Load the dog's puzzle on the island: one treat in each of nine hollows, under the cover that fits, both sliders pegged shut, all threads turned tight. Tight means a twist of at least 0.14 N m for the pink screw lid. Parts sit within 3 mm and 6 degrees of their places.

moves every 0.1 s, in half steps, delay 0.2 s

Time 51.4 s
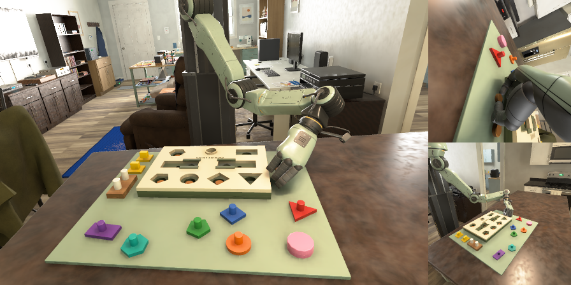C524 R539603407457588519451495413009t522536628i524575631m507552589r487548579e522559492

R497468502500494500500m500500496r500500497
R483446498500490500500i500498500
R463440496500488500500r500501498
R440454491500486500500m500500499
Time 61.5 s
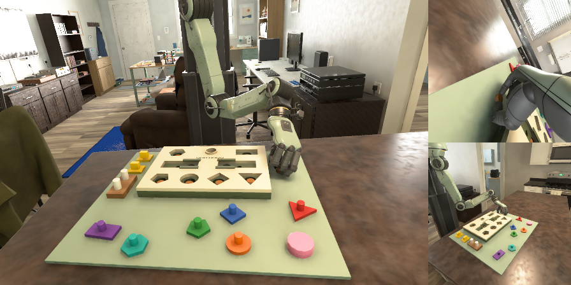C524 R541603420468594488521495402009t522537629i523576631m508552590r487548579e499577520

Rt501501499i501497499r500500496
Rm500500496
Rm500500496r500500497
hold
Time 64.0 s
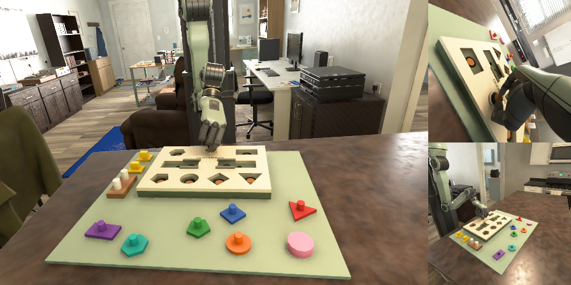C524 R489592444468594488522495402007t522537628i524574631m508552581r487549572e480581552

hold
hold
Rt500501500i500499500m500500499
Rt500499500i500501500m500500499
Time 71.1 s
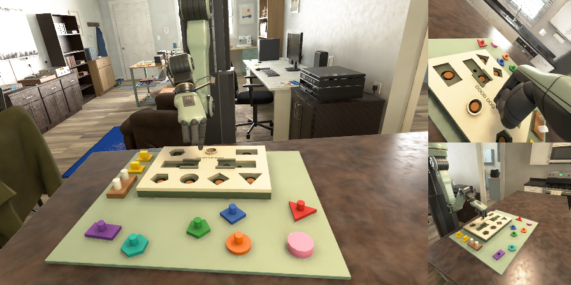C524 R479584432500600500520500402000t527553596i523558649m508553590r486549580e480580526

R481532479
R494524494
hold
hold
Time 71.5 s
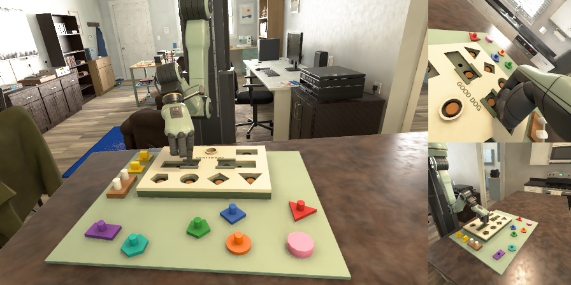C524 R473589425500600501520501402000t527553596i523558649m508553590r486549580e478579523

hold
R500508500
R501518502
R501518502
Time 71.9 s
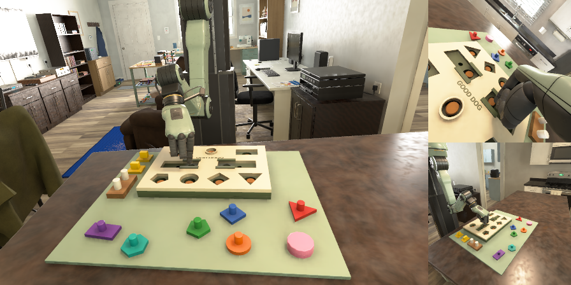C524 R473591425500600500520500402000t527553596i523558649m508553590r486549580e479580525

R502514499
R500510500
R500508500
hold
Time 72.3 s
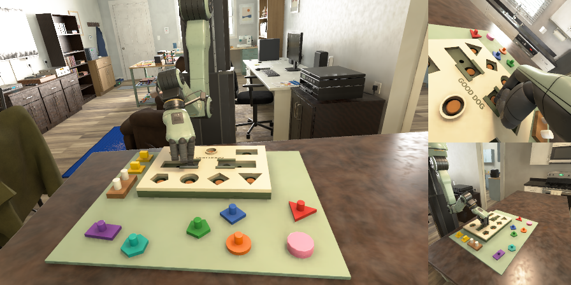C524 R473594425500600500520500402000t527553596i523558649m508553590r486549580e479580526

hold
R499504503i500501500
hold
R499502503
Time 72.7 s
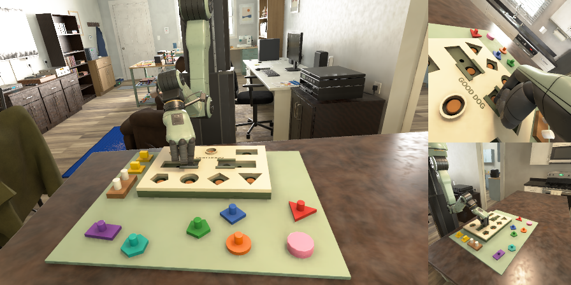C524 R473594426500600500519500402000t527553596i523557649m508553590r486549580e479580527

Ri499503501
R498498501
R498494501
R500486500
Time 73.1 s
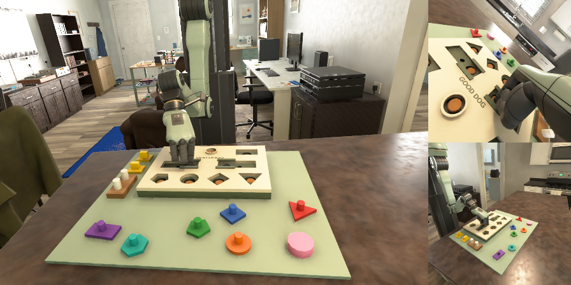C524 R473594426500600500519500402000t527552597i523557649m508553590r486549580e479580527

R500478500i500499500
R500472500
R500472500
R500482500
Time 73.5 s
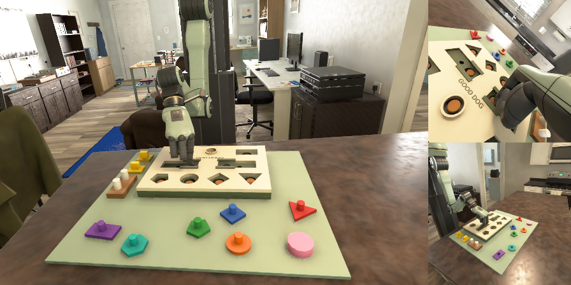C524 R473591426500600500520500402000t527553596i523558649m508553590r486549580e479580526

hold
hold
hold
R500488488
R502480471
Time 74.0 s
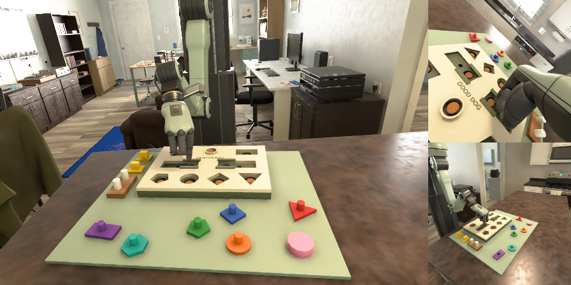C524 R473588426500600500519500402000t527553596i523558649m508553590r486549580e478579523

R503484448
R502496430
R502506423
R504516429
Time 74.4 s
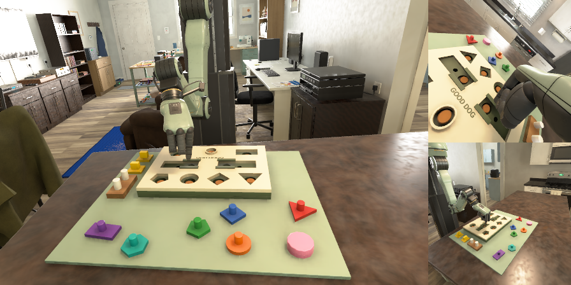C524 R474585418500600500520500402000t527553596i523558649m508553590r486549580e477577513

R503526452
R502530478
R499520494
hold
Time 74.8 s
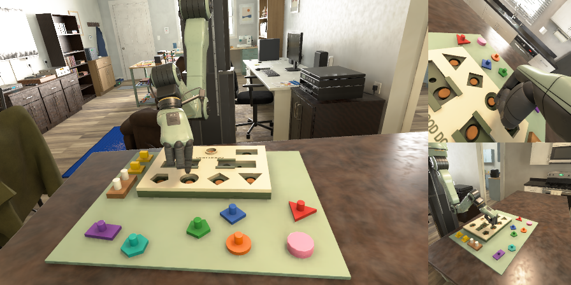C524 R474588405500600501520501402000t527553596i523558649m508553590r486549580e476575506

hold
hold
R501510502
R501518502
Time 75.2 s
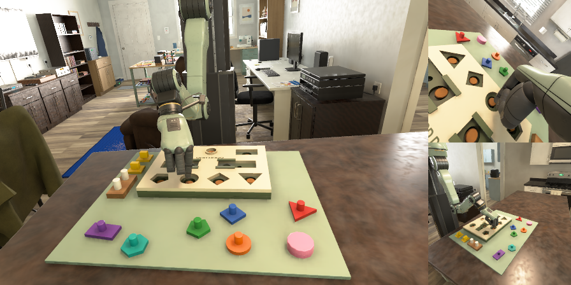C524 R474591405500600500520500402000t527553596i523558649m508553590r486549580e476575507

R500516500
R500510500
R500508500
R500506500i500499500
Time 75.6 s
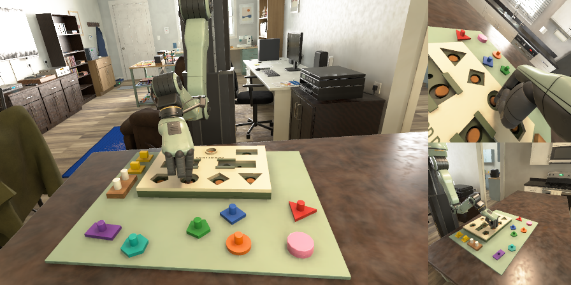C524 R474593405500600500519500402000t527553596i523558649m508553590r486549580e477575508

R500506500i500499500
Ri500501500
R501504502i500501500
R502504503i500501500
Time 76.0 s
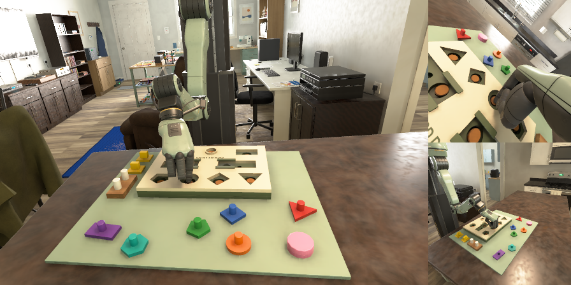C524 R474594405500600500519500402000t527553596i523557649m508553590r486549580e477576509

R502504503i499503501
R502502503i499504502
R501500502
R500496500i500502501
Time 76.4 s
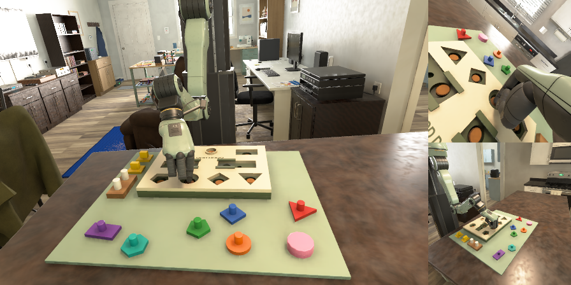C524 R474594405500600500519500402000t527553596i523556648m508553590r486549580e477576509

R500488500
R500478500i500499500
R500476500
R500478500
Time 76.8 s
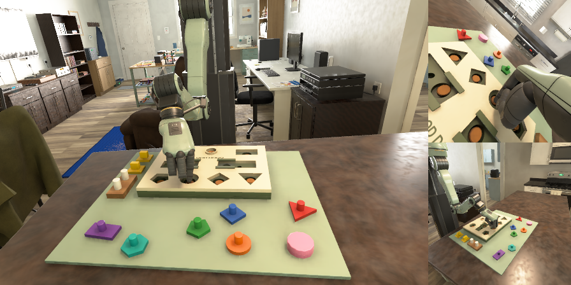C524 R474592405500600500519500402000t527553596i523559649m508553590r486549580e477575509

R500486500
hold
hold
R488490502
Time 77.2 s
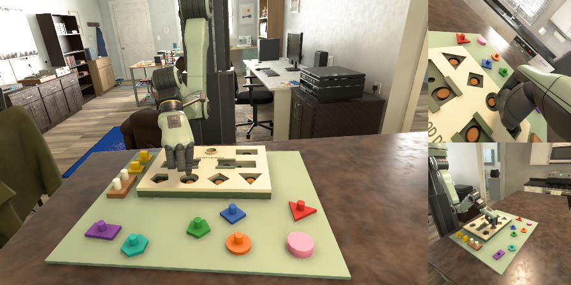C524 R474589405500600500520500402000t527553596i523557649m508553590r486549580e477575507

R472480504
R452484504
R432494506
R424504508
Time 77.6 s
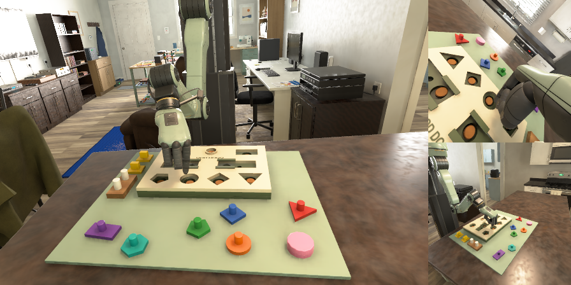C524 R472587406500600500519500402000t527553596i523558649m508553590r486549580e475574506

R429512508
R452520504
R476526502
R492520502
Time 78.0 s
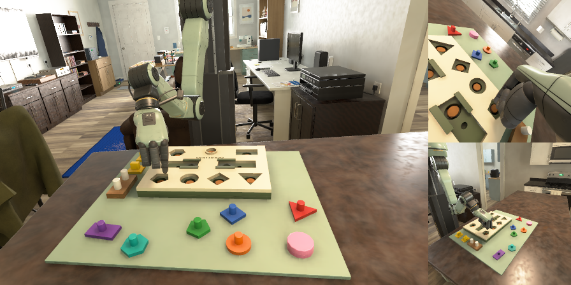C524 R456587407500600500520500402000t527553596i523558649m508553590r486549580e470574506

R498508501
hold
hold
R500506500
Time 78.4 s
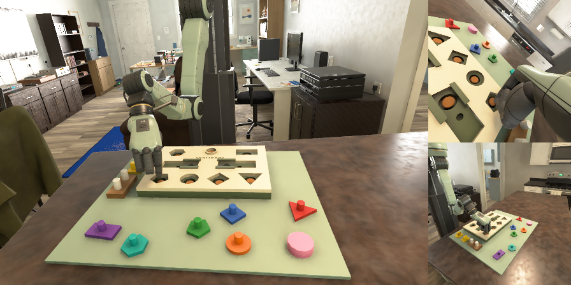C524 R453591408500600500520500402000t527553596i523558649m508553590r486549580e469574507

R500514500
R501514502
R500510500
R500508500
R500506500
